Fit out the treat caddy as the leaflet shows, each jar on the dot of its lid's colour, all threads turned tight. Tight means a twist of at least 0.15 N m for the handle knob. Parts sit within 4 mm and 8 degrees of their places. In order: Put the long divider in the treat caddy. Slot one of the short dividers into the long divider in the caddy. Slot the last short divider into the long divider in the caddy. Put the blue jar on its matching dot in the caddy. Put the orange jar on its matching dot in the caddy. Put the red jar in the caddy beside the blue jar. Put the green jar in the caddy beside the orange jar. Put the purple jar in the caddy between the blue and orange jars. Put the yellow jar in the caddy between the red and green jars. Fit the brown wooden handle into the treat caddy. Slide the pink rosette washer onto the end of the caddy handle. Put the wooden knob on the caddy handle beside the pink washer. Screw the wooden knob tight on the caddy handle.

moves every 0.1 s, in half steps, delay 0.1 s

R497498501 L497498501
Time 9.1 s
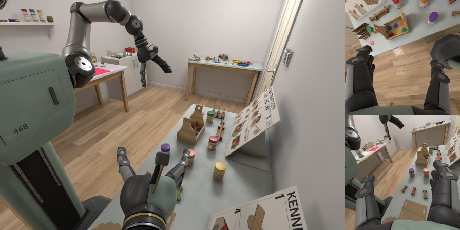C531 R489566315497519598598520499126t500425645i523574647m500574647r477574647e414563229 L480555438538592494425527439126t500576645i523426647m500426647r477426647e386491481

Ri500503499r500503499
Ri500511495r500511495
Ri500517491r500517491
Ri500521487r500521487
Ri500516489r500516489
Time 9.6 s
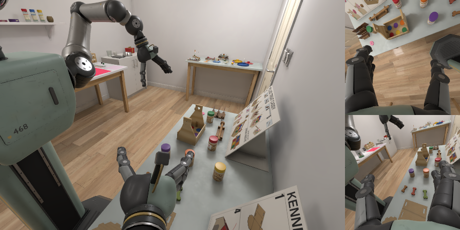C531 R489566315497519598598520499126t500425645i523589639m500574647r477589639e414563229 L480555438538592494425527439126t500576645i523426647m500426647r477426647e386491481

Ri500511492r500511492
Ri500507495r500507495
hold
Ri500502498r500502498
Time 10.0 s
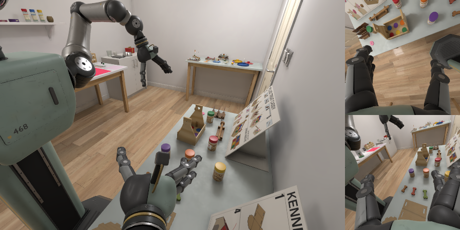C531 R489566315497519598598520499126t500424645i523601630m500574647r477601630e414563229 L480555438538592494425527439126t500576645i523426647m500426647r477426647e386491481

R498496499 L498496499
R498486499i500501499r500501499e502486501 L498486499e504486500
R497472501i500504496r500504496e502472501 L496472500e504472500
R496460500i500504496r500504496e502460501 L496460500e503460499
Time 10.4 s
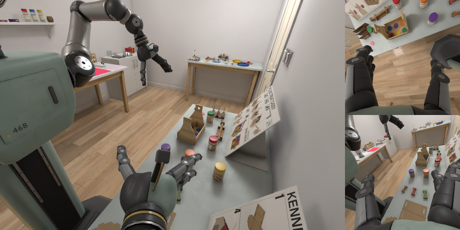C531 R489562315497519598598520499126t500424645i523600631m500574647r477600631e414560229 L480552438538592494425527439126t500576645i523426647m500426647r477426647e386488481

R496452500e502456501 L496452500e502454497
R498446499i500502498r500502498e503454502 L498446499e502452497
R498452499e503456502 L498452499e504456498
R497456501e502458501 L498458499e503458499
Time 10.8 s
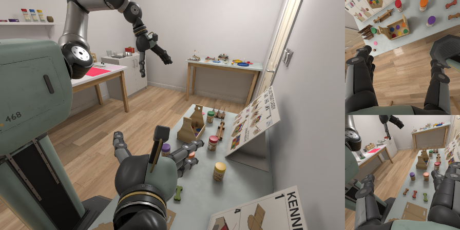C531 R489553315497519598598520499126t500424645i523599632m500574647r477599632e414552229 L480543438538592494425527439126t500576645i523426647m500426647r477426647e386481480

R497462501e500460500 L497462501e504460500
R497460501e502460501 L497460501e503460502
R496460500e502460501 L497458501e504460500
R496460500e502460501 L496458500e503460499
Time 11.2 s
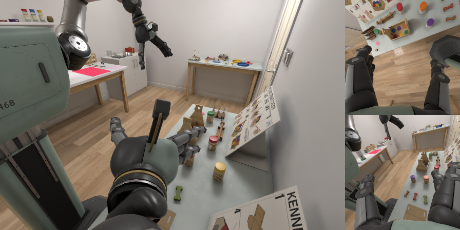C531 R489544315497519598598520499126t500424645i523599632m500574647r477599632e414543229 L480534438538592494425527439126t500576645i523426647m500426647r477426647e386472480

R498460499e502460501 L497460498e503460499
R498460499e503460502 L498462499e504460500
R497462501e502462501 L497462501e504460500
R497460501e502460501 L497460501e504460500
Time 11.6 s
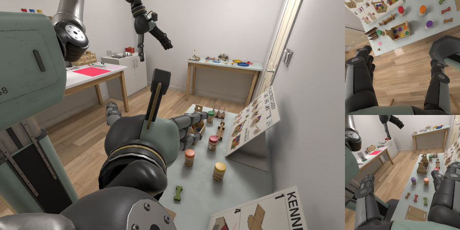C531 R489535315497519598598520499126t500424645i523599632m500574647r477599632e414533229 L480524438538592494425527439126t500576645i523426647m500426647r477426647e386461480

R496460500e502460501 L497460501e504460500
R497464498e502460501 L498464499e506460501
R498476499e502466501 L497476498e507466504
R497488501 L496488500
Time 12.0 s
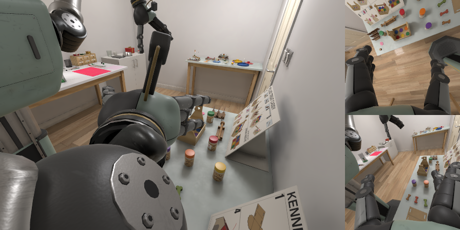C531 R489528315497519598598520499126t500424645i523599632m500574647r477599632e414526229 L480518438538592494425527439126t500576645i523426647m500426647r477426647e386455480

R497496501 L497496501
hold
hold
hold
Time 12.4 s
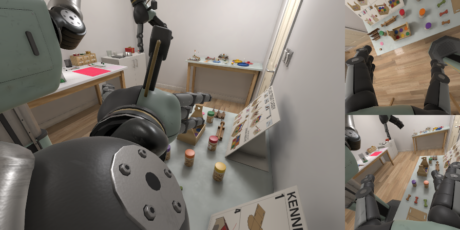C531 R489527315497519598598520499126t500424645i523599632m500574647r477599632e414524229 L480517438538592494425527439126t500576645i523426647m500426647r477426647e386453481

R494512475491502492500t500501500m500499500
R491528450481506486500t500505500m500495500
R489540425473508479500t500508500m500492500
R486550407466506475500t500510500m500490500
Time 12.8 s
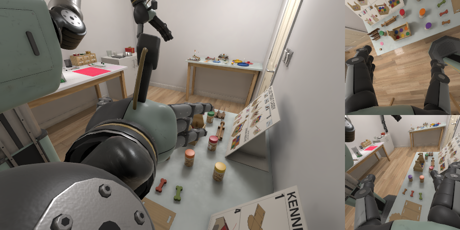C531 R488534306504532595599510493122t500429645i523599632m500568647r477599632e408520225 L480517438538592494425527439126t500576645i523426647m500426647r477426647e386453481

R487554398464504475500t500510500m500490500
R489556399464504475500t500509500m500490500
R490556402462502477500t500507499m500490499
R488556401461500479500t500506499m500489499
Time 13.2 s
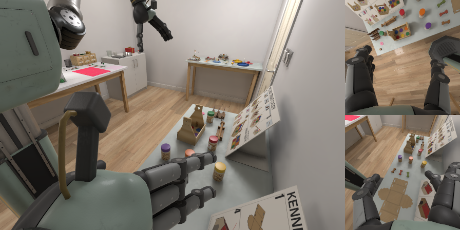C531 R486545286514552585599491490101t500439646i523599632m500557647r477599632e401514220 L480517438538592494425527439126t500576645i523426647m500426647r477426647e386453481

R490554402461496479500t500506500m500489500e472462488
R492554399463494480500t500507500m500489500e477458488
R492552399464494483500t500508500m500494500
R491554400463492484500t500509500m500495500
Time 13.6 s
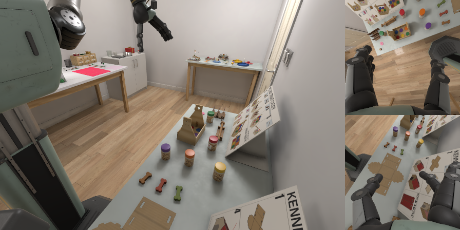C531 R485558263521570568596474497081t500446645i523599632m500544646r477599632e395507217 L480517438538592494425527439126t500576645i523426647m500426647r477426647e386453481

R492554401463490484500t500509500
R493556400462490486500t500502500m500499500
R493554400462490489500t500505500i500502498m500485499r500502498
R493554400464488490500t500498500i500503497m500499500r500503497
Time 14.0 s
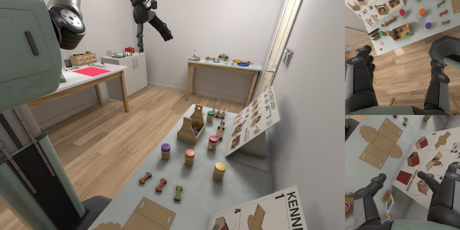C531 R483571240525584548593465513071t500453645i523599632m500541646r477599632e392505216 L480517438538592494425527439126t500576645i523426647m500426647r477426647e386453481

R494552403463486491500t500502499
R493554400462486493500t500503499
R495552401464486494500t500504500e509498505
R495554401463486496500t500503500i500503498r500503498e512500503
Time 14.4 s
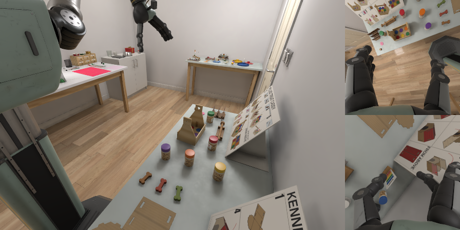C531 R482583217527593527588466532067t500455645i523599633m500540647r477599633e392506216 L480517438538592494425527439126t500576645i523426647m500426647r477426647e386453481

R494552403463486496500m500501500e513506501
R493554404463486499500i500504496r500504496e513516506 Le503500499
R493556404462484500500
R490558405461482502500i500502498r500502498
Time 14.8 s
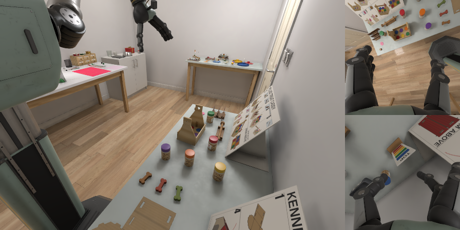C531 R481596195526596504583475550066t500457645i523601630m500541646r477601630e395507217 L480517438538592494425527439126t500576645i523426647m500426647r477426647e387452481

R488558408460482504500
R486560419462482505500
R488546443471484506500
R489528468479488504500
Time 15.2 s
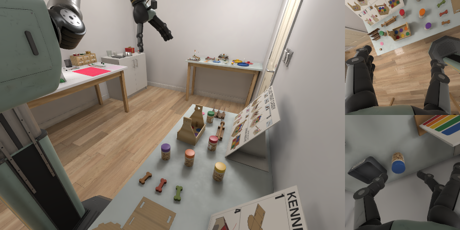C531 R479609175524595481575495565066t500457645i523603629m500541646r477603629e399512219 L480517438538592494425527439126t500576645i523426647m500426647r477426647e386453481

R494512487
hold
hold
hold
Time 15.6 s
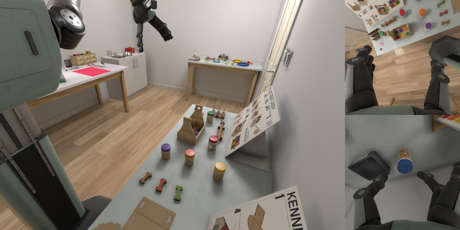C531 R478612172523594475573500569066t500457645i523603629m500541646r477603629e399514219 L480517438538592494425527439126t500576645i523426647m500426647r477426647e386453481

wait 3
R498496503
hold
R498496503
hold
hold
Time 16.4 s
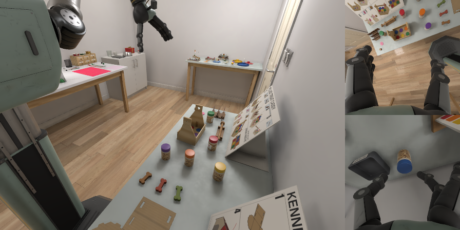C531 R478611172523594475573500568066t500457645i523603629m500541646r477603629e399514219 L480517438538592494425527439126t500576645i523426647m500426647r477426647e386453481

R503510502t500502500m500498500
R508524502t500505500m500495500
R510530504t500508500m500491500
R509528501t500511500m500489500
R508526498t500508500m500494500
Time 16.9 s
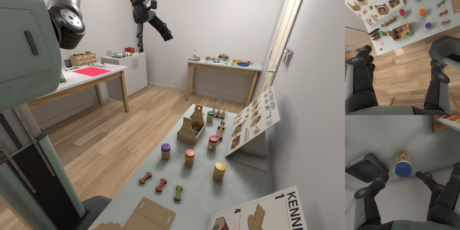C531 R480617173523594475573500569055t500462645i523603629m500535647r477603629e403518222 L480517438538592494425527439126t500576645i523426647m500426647r477426647e386453481

R505520496t500509499i500498502m500488498r500498502
R502514497t500501500i500500501m500499500r500500501
R501506498t500502500m500498500
R497502501t500507499i500499501m500490498r500499501
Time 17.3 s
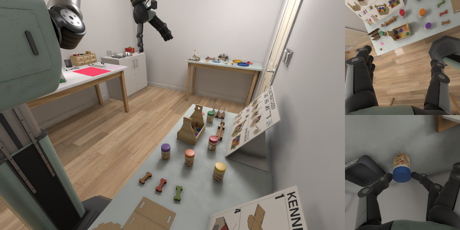C531 R481621172523594475573500569040t500469645i523602629m500527646r477602629e406520223 L480517438538592494425527439126t500576645i523426647m500426647r477426647e386453481

R497500501t500517496i500496503m500476493r500496503
Rt500524492i500494505m500467486r500494505
Rt500520494i500493506m500472489r500493506
Rt500517495i500494504m500475491r500494504
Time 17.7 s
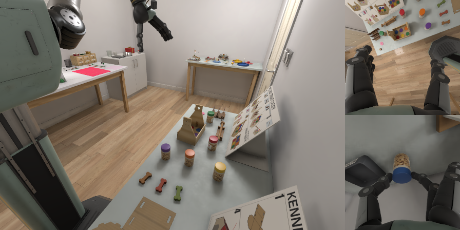C531 R481622171523594475573500568037t500471645i523597634m500525646r477597634e406521224 L480517438538592494425527439126t500576645i523426647m500426647r477426647e386453481

Rt500514496i500496503m500479493r500496503
Rt500512497i500496502m500482495r500496502
Rt500511498i500495503m500484496r500495503
R499496502t500509498m500486496 L500502500498498499500t500498500i500502500m500502500r500502500
R497482501i500495503m500487496r500495503 L516518493492490498500t500495500i500505500m500505500r500505500e536528525
R496462502t500508498i500495503m500488497r500495503 L536538487483482497500t500492500i500508500m500508500r500508500e562546540
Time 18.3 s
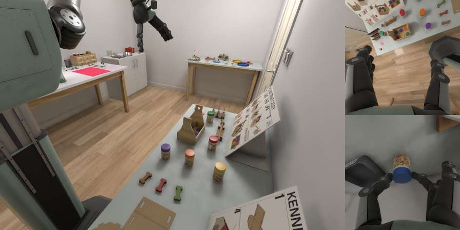C531 R481621171523594475573500569038t500470645i523587641m500526646r477587641e406521224 L480517438538592494425527439126t500575645i523427647m500427647r477427647e387453481

R492432509506498494500 L557562483478478494500t500490500i500510500m500510500r500510500
R487410520515492488500 L567578478476478490500t500490500i500510500m500510500r500510500
R465414535516478486500m500489497 L568586474478480486500t500491500i500511500m500511500r500511500
R448432550513460487500e392460466 L567586471480482483500t500493500i500511500m500511500r500511500
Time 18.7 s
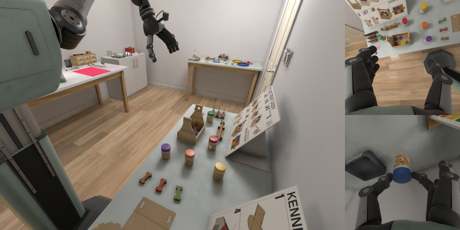C531 R480609173528594480571493570038t500470645i523583643m500526646r477583643e397513219 L492530433543589486437519425109t500565645i523438647m500438647r477438647e401464489

R432456561504444493500 L565584470485486482500t500494500i500511500m500511500r500511500
R424472571494434499500 L569586467488486481500t500494500i500511500m500511500r500511500
R426484572486430503500 L569588467490486482500t500493500i500511500m500511500r500511500
R430490568485430505500 L571590468492484483500t500492499i500511500m500511500r500511500
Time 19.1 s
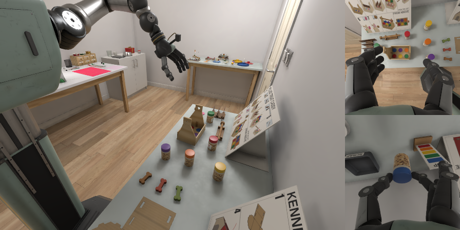C531 R467598186538593495539489591038t500470645i523583643m500526646r477583643e373507213 L508548426556581481448516416088t500557646i523451647m500451647r477451647e418479494

R445494555487442506500 L569590467491480485500t500491499i500512500m500512500r500512500
R460496539490458505500 L568588469492478486500t500490500i500512500m500512500r500512500
R478496521495478504500 L568586466496474488500t500490500i500512500m500512500r500512500e566666461
L566584461498472492500t500490500i500512500m500512500r500512500e567650440
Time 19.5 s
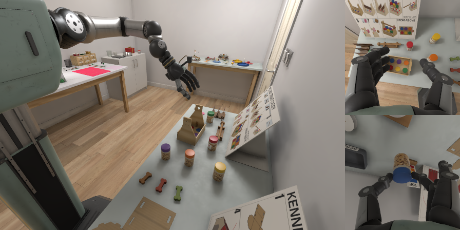C531 R455596198535594501497500600038t500470645i523583643m500526646r477583643e360506213 L524568419566573484462514408065t500548645i523465647m500465647r477465647e434509493

L555564463501476494500t500490500i500512500m500512500r500512500e557620434
L537544474504482498500t500490500i500506500m500506500r500506500
L517520487t500489500i500506500m500506500r500506500
L502504497t500488500
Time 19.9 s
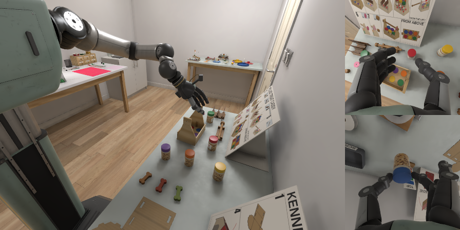C531 R454597199534594502495500600038t500470645i523583643m500526646r477583643e360506213 L536583412570571496480515403042t500537645i523478647m500478647r477478647e446535481

Lt500487500
Lt500496499
L499500502500498500500t500492497i500506498m500506498r500506498
Lt500498500i500501500m500501500r500501500
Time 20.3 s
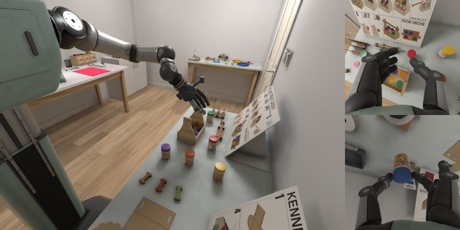C531 R454596199534594502495500600038t500470645i523583643m500526646r477583643e360506213 L537583411571571497481515403026t500525645i523481647m500481647r477481647e447536479

R500500500 L500498500t500496500
hold
Lt500495499i500502499m500502499r500502499
Lt500488496i500506498m500506498r500506498
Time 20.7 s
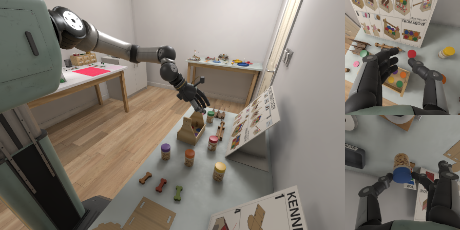C531 R454597199534594502495500600038t500470645i523583643m500526646r477583643e360506213 L537583411571571498482515403020t500521644i523483647m500483647r477483647e447537479

R499498502 Lt500499501i500499500m500499500r500499500
hold
B500502500
B500508499
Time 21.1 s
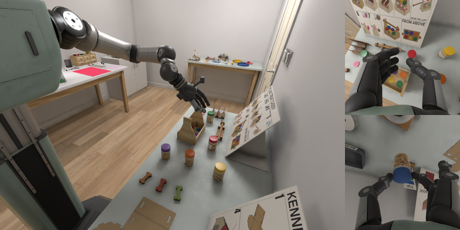C531 R454597199534594502495500600038t500470645i523583643m500526646r477583643e360506213 L537583411571571498482516403018t500519645i523483646m500483646r477483646e447537479

Lt500501500 B499516497
B499524495
B498532494
B498540492
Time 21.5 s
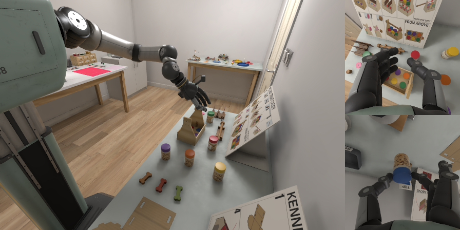C531 R454597205534594502496500600038t500470645i523583643m500526646r477583643e360506219 L539583417571571497481516403019t500519645i523482646m500482646r477482646e450537485

B498547491
B498552490
B498557489
B498561488
